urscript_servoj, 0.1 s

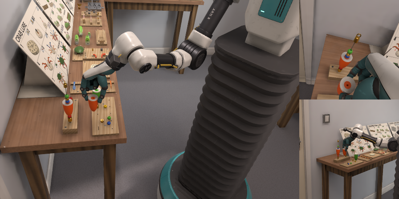R joints 21 5 90 -17 -78 59, 555 -320 137, 21 15 -97, 57 -82 -1, 17, tips 15 25 124, 15 69 125, 6 45 62, -10 43 56, -22 42 51. Torso joints 449. Base. Camera 949 247 691, -61 -49 -62, -69 72 10
servoj([0.3629, 0.0888, 1.5621, -0.3014, -1.3554, 1.0230])
rq_move(211)
set_thumb([0.015, 0.025, 0.124])
set_index([0.015, 0.069, 0.125])
set_middle([0.006, 0.045, 0.062])
set_ring([-0.010, 0.043, 0.056])
set_little([-0.022, 0.042, 0.051])
set_torso([0.449])
set_base([0.000, 0.000, 0.0000])

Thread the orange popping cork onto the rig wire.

servoj([0.3906, 0.2232, 1.6471, -0.1646, -1.4627, 0.9964])
rq_move(252)
set_thumb([0.016, 0.036, 0.122])
set_index([0.016, 0.059, 0.123])
set_ring([-0.010, 0.043, 0.055])
set_base([0.000, 0.000, 0.0001])
